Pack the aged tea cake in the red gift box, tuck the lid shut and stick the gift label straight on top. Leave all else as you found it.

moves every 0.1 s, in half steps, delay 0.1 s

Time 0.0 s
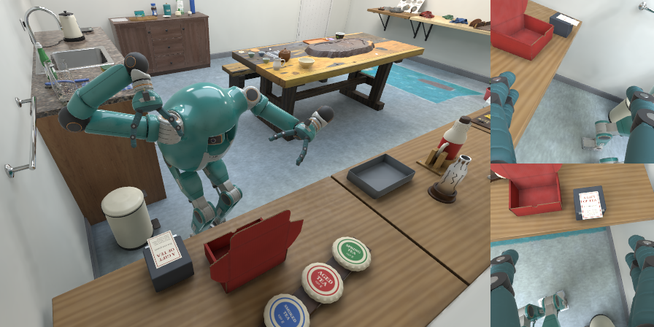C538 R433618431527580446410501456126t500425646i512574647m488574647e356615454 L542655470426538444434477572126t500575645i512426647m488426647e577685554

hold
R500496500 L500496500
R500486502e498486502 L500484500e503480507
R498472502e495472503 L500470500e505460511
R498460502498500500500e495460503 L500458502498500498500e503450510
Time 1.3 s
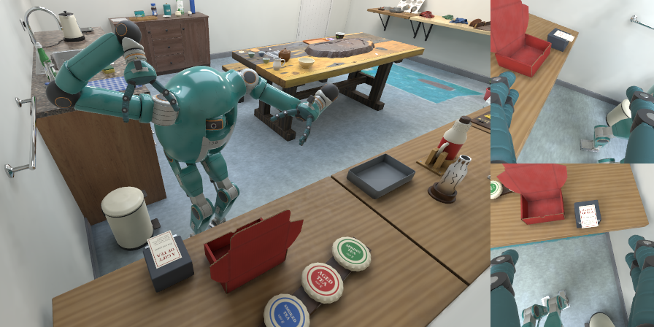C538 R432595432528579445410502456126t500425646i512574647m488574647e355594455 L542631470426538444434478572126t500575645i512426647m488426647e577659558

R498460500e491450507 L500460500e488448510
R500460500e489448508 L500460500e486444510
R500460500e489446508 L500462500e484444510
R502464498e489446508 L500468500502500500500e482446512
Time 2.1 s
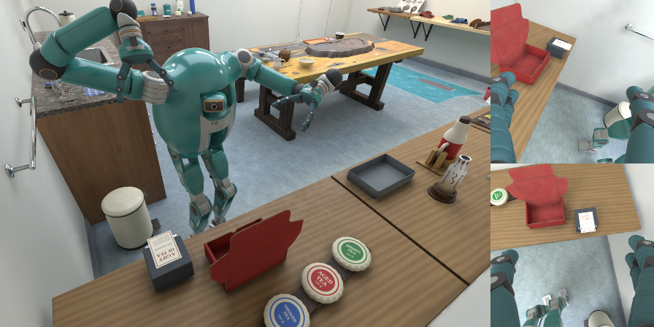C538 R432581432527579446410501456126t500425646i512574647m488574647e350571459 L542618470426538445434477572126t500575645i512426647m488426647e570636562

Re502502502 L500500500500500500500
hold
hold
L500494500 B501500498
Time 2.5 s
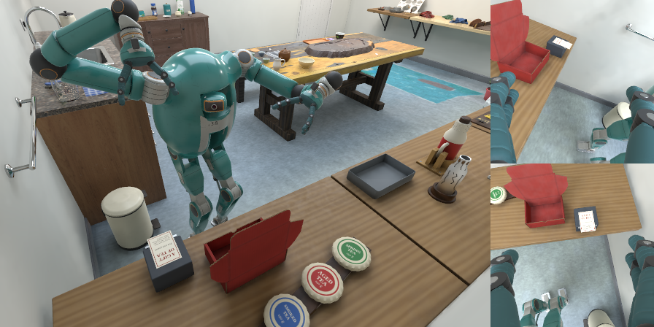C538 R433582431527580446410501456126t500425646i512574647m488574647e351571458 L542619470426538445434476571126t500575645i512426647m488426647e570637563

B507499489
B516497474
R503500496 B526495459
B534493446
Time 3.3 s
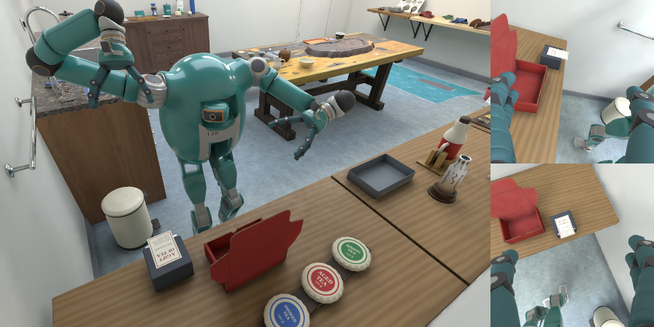C538 R416582419513580441402501479126t500425646i512574647m488574647e344571465 L532619429415538464454476585126t500575645i512426647m488426647e581637518

B534493444
B527495456
B518496471
B508498487
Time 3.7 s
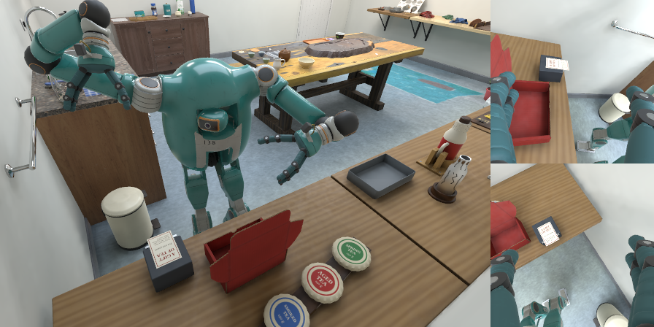C538 R404582412504580440400501495126t500425646i512574647m488574647e340571470 L520619405410538478468476592126t500575645i512426647m488426647e582637482

hold
hold
hold
hold
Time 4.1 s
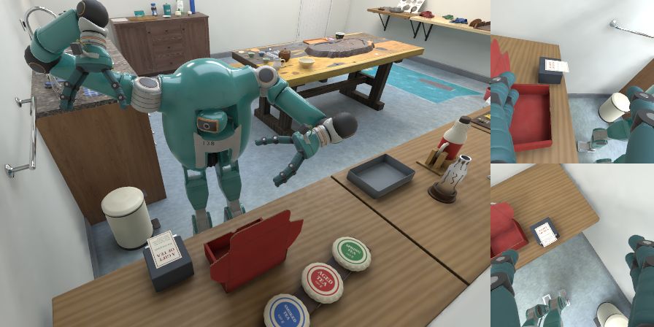C538 R403582413503580439400501496126t500425646i512574647m488574647e339571471 L519618404410538479469477592126t500575645i512426647m488426647e582637477

hold
hold
hold
hold
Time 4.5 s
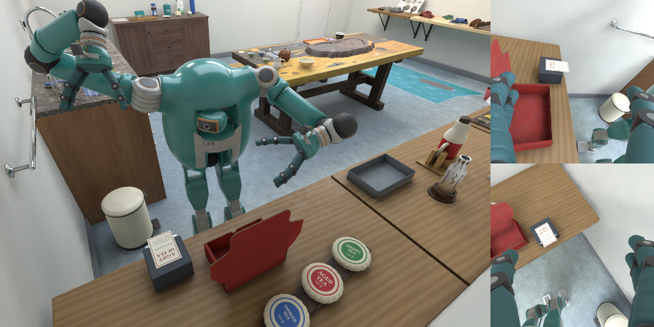C538 R403582413503580440400501496126t500425646i512574647m488574647e339571471 L519619404410538479469476592126t500575645i512426647m488426647e582637477

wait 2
Lt500503499i500497499m500497499
Lt500512493i500488494m500488494
Lt500520486i500479487m500479487
Lt500523482i500476484m500476484
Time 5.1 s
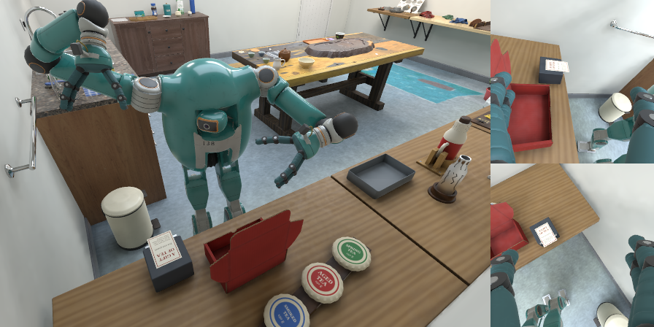C538 R403582413503580440400501496126t500425646i512574647m488574647e339571471 L519619404410538479469477592126t500582642i512419643m488419643e582637477

Lt500517486i500482487m500482487
Lt500508492
hold
Li500499499m500499499
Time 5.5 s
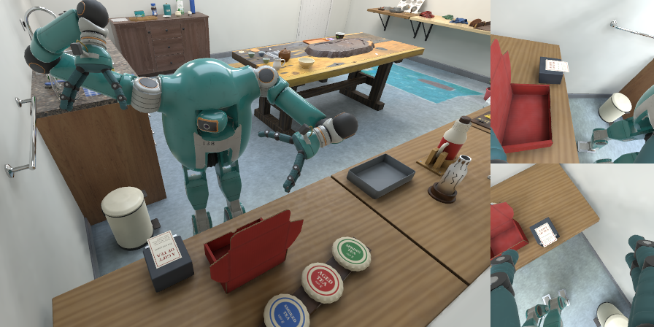C538 R403582413503580440400501496126t500425646i512574647m488574647e339571471 L519619404410538479469477592126t500602626i512398629m488398629e582637477

R502500500t500502500i500498500m500498500 Lt500498502i500503502m500503502
R524494501504494488500t500511500i500489500m500489500 L506502499500498498500t500490509i500512507m500512507
R552488503508488473500t500512500i500488500m500488500 L513504496503496496500t500488510i500513508m500513508
R576482507512484461500t500510499i500489499m500489499 L517504492505496495500t500488510i500512508m500512508
R592478507515480454500t500507499i500490499m500490499 L519504493503496494500t500489509i500511508m500511508
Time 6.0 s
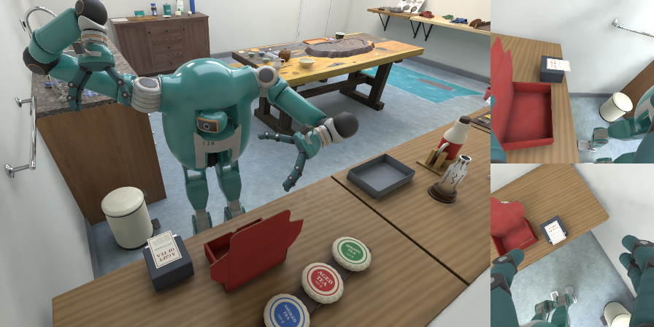C538 R409581413513581442401511492112t500435646i512564647m488564647e339571468 L520619403411540478467476591126t500594633i512407635m488407635e582636478

R598472510517478450500t500506500i500489500m500489500 L523506491503494494500t500496502i500505503m500505503
R595466512520480448500t500506500i500488500m500488500 L526506490505494493500t500497502i500503502m500503502
R591456515522482447500t500506500i500488500m500488500 L526506488505494493500t500492504i500506503m500506503
R584446518524482445500t500508500i500488500m500488500 L528508488505492493500t500479509i500515507m500515507
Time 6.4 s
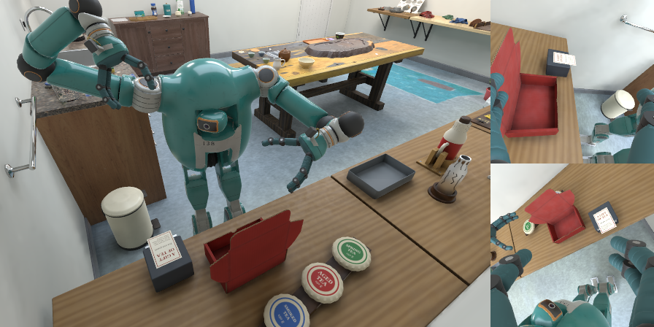C538 R430575416550576458414547482091t500443646i512551647m488551647e341573457 L525620401414545476462475589126t500585639i512416641m488416641e584633478

R576436521526482443500t500508500i500488500m500488500 L528510486505492491500t500501500i500501500m500501500
R570430522528484443500t500509500i500488500m500488500 L527508484505492491500t500506498i500497499m500497499
R562422519533486442500t500509500i500488500m500488500 L527506482505492493500t500509496
R553416514537486443500t500509500i500488500m500488500 L527508482505492493500
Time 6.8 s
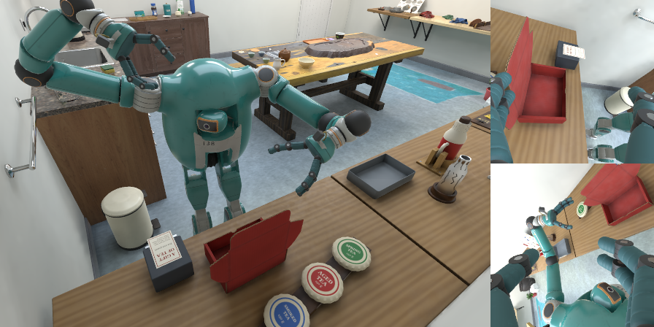C538 R448560421582554479443581487067t500452646i512536647m488536647e343574451 L531623398418551473456474586126t500580643i512421643m488421643e585630477

R539408508540486443500t500510500i500495500m500495500 L527508480505492493500
R530402502542486443500t500512500i500495500m500495500 L525508479505492493500
R517400492544488444500t500512500 L525508479503492492500
R507400483548490444500t500502500 L525510479503492492500
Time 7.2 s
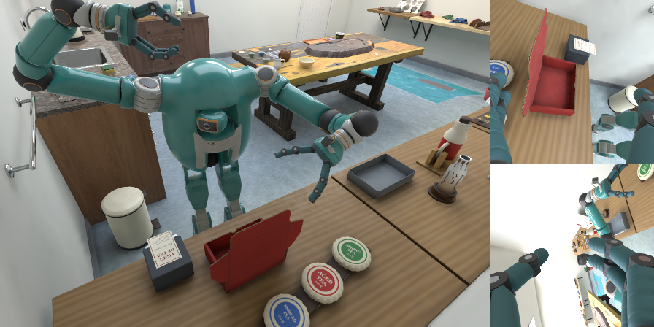C538 R458540424599517500483598512045t500465646i512527647m488527647e345576445 L537624393423556471450473582126t500582641i512418642m488418642e585626476

R496404473550490445500t500511497i500490497m500490497 L523510479503492492500
R485408464550490447500t500503500i500499500m500499500e509512477 L522508477505492493500
R477414450552490449500t500512497i500493498m500493498e510516473 L522508477505492493500
R472422443554490451500t500500501i500504501m500504501e516524462 L522510477503492492500
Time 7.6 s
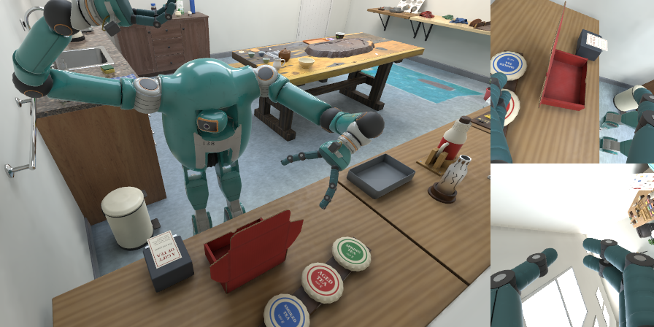C538 R457517418597475505520586548028t500475644i512520645m488520645e347578440 L543627388428561468443474578126t500582641i512418642m488418642e585623474

R467434433553490453500i500504501m500504501 L523510477503492492500
R463448422553490455500 L522514477505492493500
R460458415555492457500 L522512477503492492500
R458466415552492459500 L520510477503492492500
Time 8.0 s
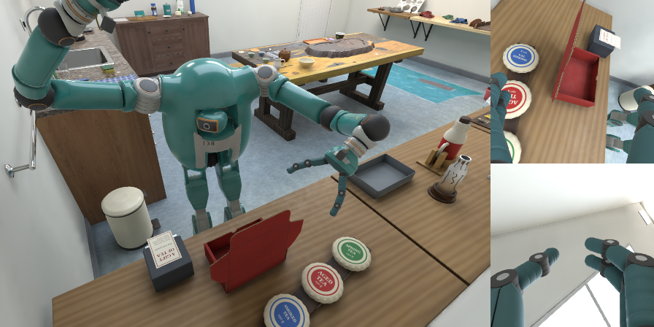C538 R449502402582443494539548578031t500475645i512523646m488523646e351585431 L548629383433566466437474574126t500582641i512418642m488418642e583620471

R458478413552492461500 L520512477503492492500
R459492407552492463500 L520510477503492492500
R461506405552492465500 L520514477503492492500
R465518406551492467500 L518514476503492494500
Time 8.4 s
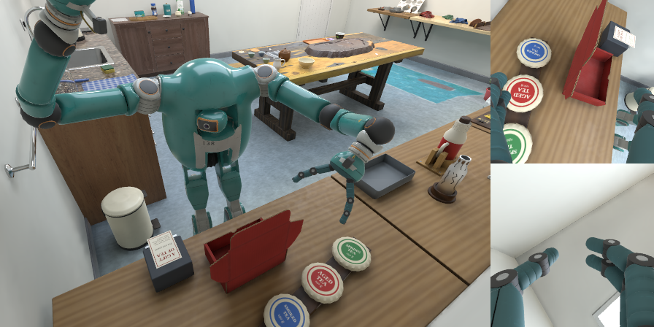C538 R439497382563428472541501591032t500475645i512524646m488524646e358594421 L552632378439571464432476569126t500582641i512418642m488418642e581617468

R467526406549494469500 L520514477503490494500
R469530409549494471500 L520514477503490492500
R472540413549494471500 L518516476503490492500
R476550416548494473500 L516516476503490492500
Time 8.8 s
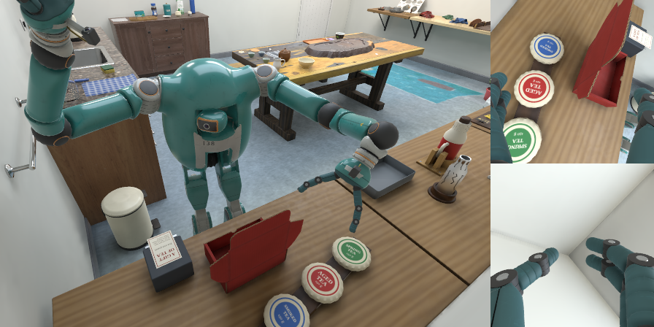C538 R431503360549431447531457585032t500475645i512524646m488524646e365603414 L557635373445575462426478564126t500582641i512418642m488418642e579614465

R481560419548494475500 L516518476503490492500
R485566425548494475500 L516518476503492492500
R490574428548494477500 L515520478503490492500
R490574430548494477500 L515520480503490492500
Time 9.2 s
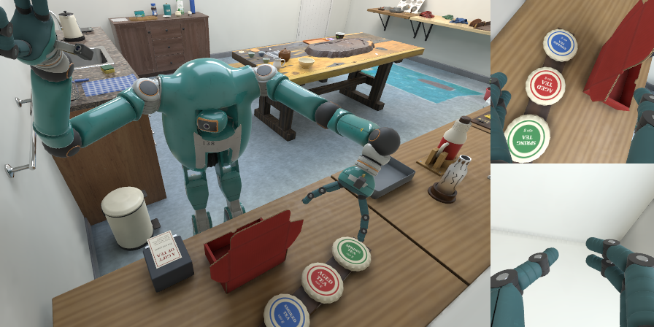C538 R427516342539446426515424563032t500475645i512524646m488524646e372610410 L560639367452578461421481558126t500582641i512418642m488418642e575612461

R491578436548494479500 L513522480503490490500
R496584443548494479500 L511524479503488490500
R503590450547494481500 L510526483503488492500
R508594461547494483500 L509528483501488492500
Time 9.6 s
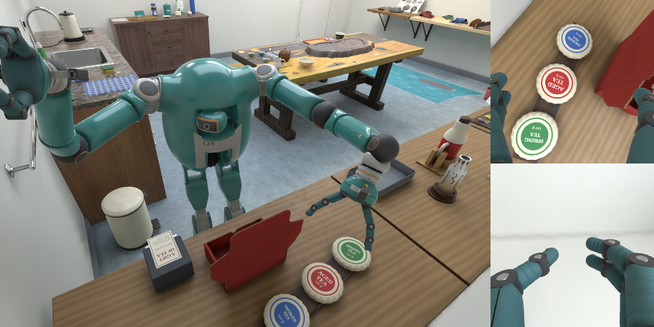C538 R425535327535469412498405532032t500475645i512524646m488524646e376615408 L564645363461582459415485551126t500582641i512418642m488418642e571610458

R511596467547494483500 L510530485501488490500
R512596469545494482500 L508532489503488492500
R514598472547494483500 L503530490503490492500
R514600476547494484500 L501532492503490490500
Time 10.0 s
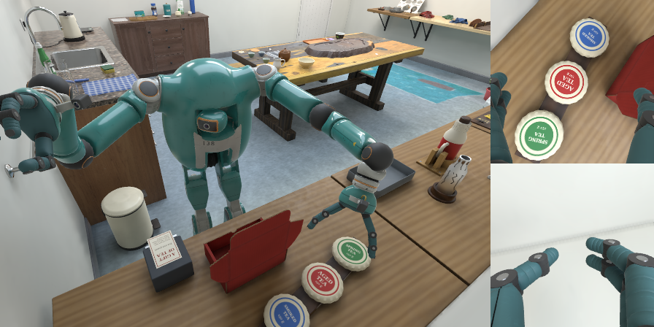C538 R427557320537497407484401497032t500475645i512524646m488524646e379619408 L566651360469585458410489543126t500582641i512418642m488418642e569611457

R518598488546494486500 L501534496501488492500
R522600499548492487500 L500534500501488492500
R525598508548492487500 L499534504501488492500
R526598514548492489500 L497532504501490492500
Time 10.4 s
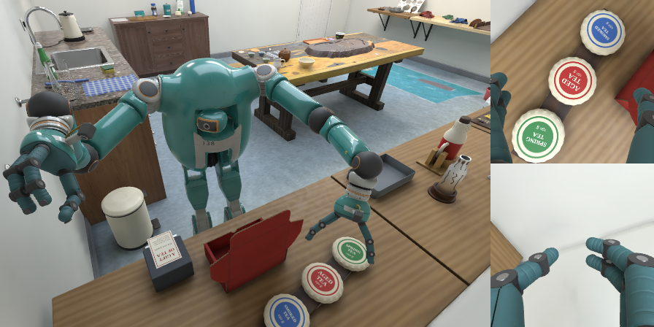C538 R431580317543525413474411462032t500475645i512524646m488524646e381622407 L566659359478588457406494535126t500582641i512418642m488418642e569615457

R528598518548490489500 L495534507501490494500
R527598520548490489500 L493532509501492494500
R528596528550490491500 L495532509501492494500
R529590538550488491500 L495526509501492494500
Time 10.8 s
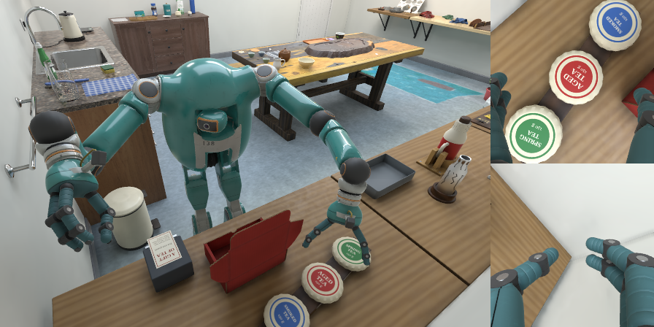C538 R437602322552550430471434431032t500475645i512524646m488524646e384627407 L565666360486589457404499528126t500582641i512418642m488418642e571620460

R527586548550488493500 L494524511501494496500e506524511
R529582555551486493500 L492522511501494496500
R528578559551486495500 L493520509
R526574558549486495500 L495516505500496498500
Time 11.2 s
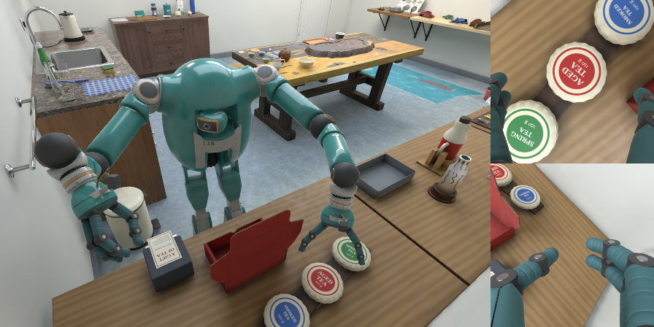C538 R444622333561568459475467409032t500475645i512524646m488524646e387631408 L564672363492590456403502523126t500582641i512418642m488418642e573624462

R523564550541488496500 L497516506500496498500
R519548537531490496500 L497512506500498498500
R511526522518494499500 L499506504500498498500
R503510508
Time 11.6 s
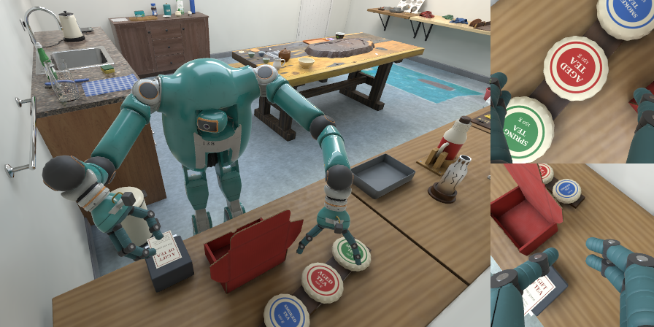C538 R449635345566574487483497401032t500475645i512524646m488524646e390636408 L563675364495590456402504520126t500582641i512418642m488418642e574626464

L498500500
hold
Lt500497502i500504502m500504502
L497516492t500494503
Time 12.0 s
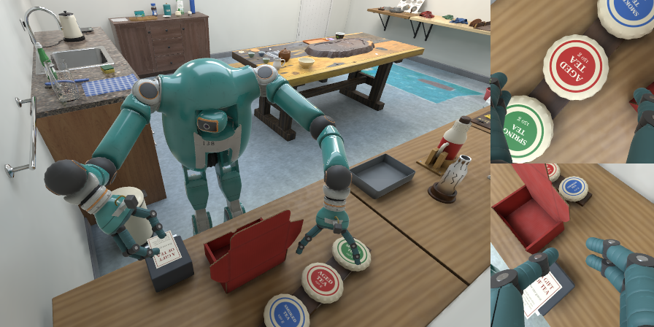C538 R449637346566575489484500401032t500475645i512524646m488524646e390636408 L563675364495590456402504520126t500582641i512419643m488419643e574626464

L495536481t500497501i500502501m500502501
L493550477t500496502i500502501m500502501
L494550475t500493503i500506502m500506502
L493548477t500488505i500510504m500510504
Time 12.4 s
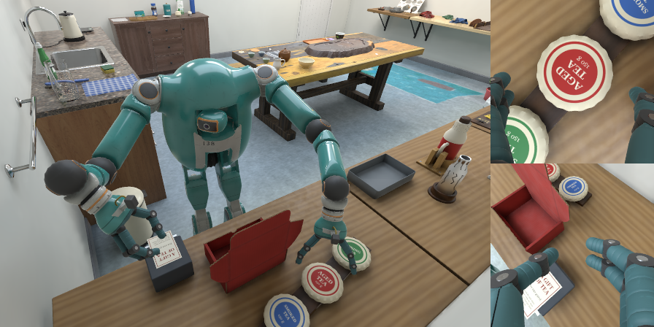C538 R449637346566575489484500401032t500475645i512524646m488524646e390636408 L562684360495590457402504520126t500577644i512422644m488422644e569628461

L495542481t500503499i500499500m500499500
L498536484
L498530486
L497520490
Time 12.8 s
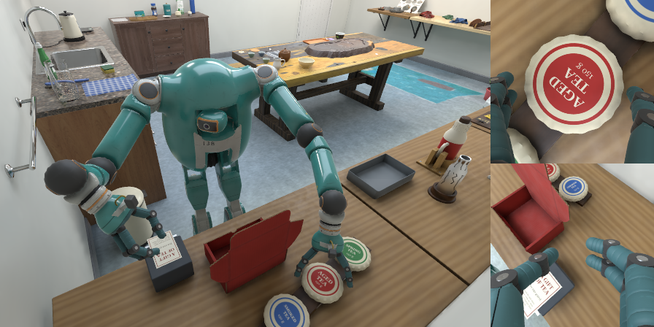C538 R449637346566575489484500401032t500475645i512524646m488524646e390636408 L561692356495590456402504520126t500577645i512424645m488424645e561630456

hold
Lt500501499
hold
hold
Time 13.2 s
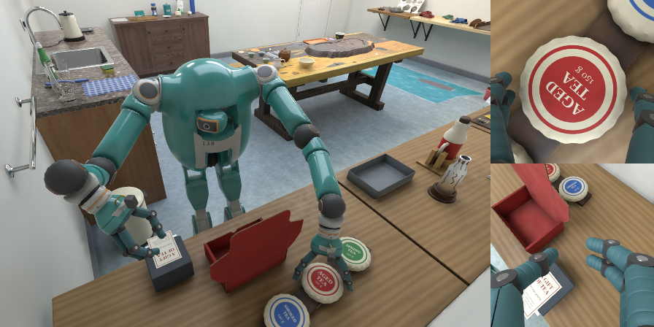C538 R449637346566575489484500401032t500475645i512524646m488524646e390636408 L560694355495590456402504520126t500579643i512423645m488423645e557630454

hold
Lt500491503i500507502m500507502
Lt500486503i500513502m500513502
Li500511501m500511501
Lt500490500i500512500m500512500
Lt500501501i500501501m500500501
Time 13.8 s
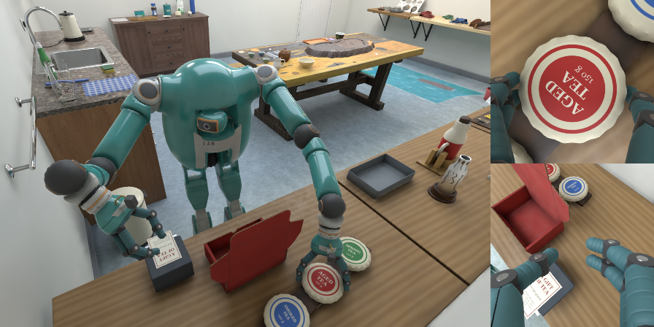C538 R449637346566575489484500401032t500475645i512524646m488524646e390636408 L561694355495590456402504520118t500568646i512433647m488433647e557630454

Lt500495503i500504502m500503502
Lt500488504i500508503m500506503
Li500509503m500509503
Lt500486502i500511502m500511502
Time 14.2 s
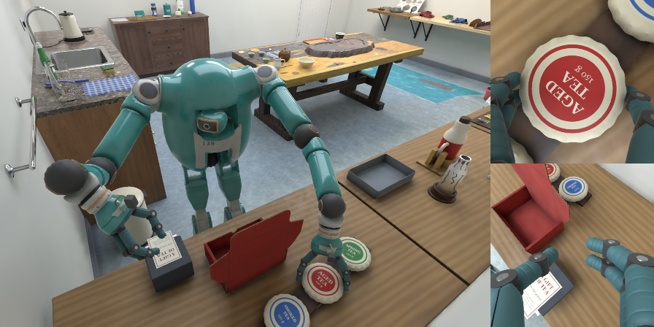C538 R449637346566575489484500401032t500475645i512524646m488524646e390636408 L560694355495590456402504520116t500567647i512434647m488434647e557630454

Li500512502
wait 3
L502474502
L505450507
L516438527500498500500
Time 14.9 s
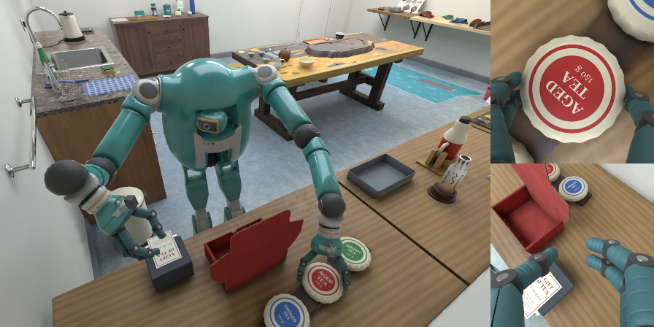C538 R449637346566575489484500401032t500475645i512524646m488524646e390636408 L561692355495590456402504520114t500566646i512435647m488435647e559630455

L525444550500494500500
L534456572500492500500
L536470588500492502500
L527484597502490502500e575514585
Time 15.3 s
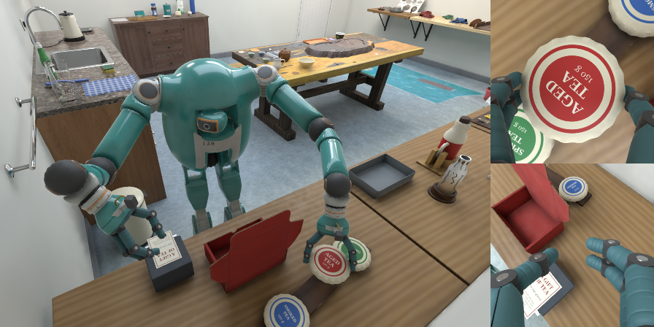C538 R449637346566575489484500401032t500475645i512524646m488524646e390636408 L566680365498590456401505516114t500566646i512435647m488435647e575628465

L510490600502488500500
L488492599502486500500
L468492594502486502500
L446490581500486502500
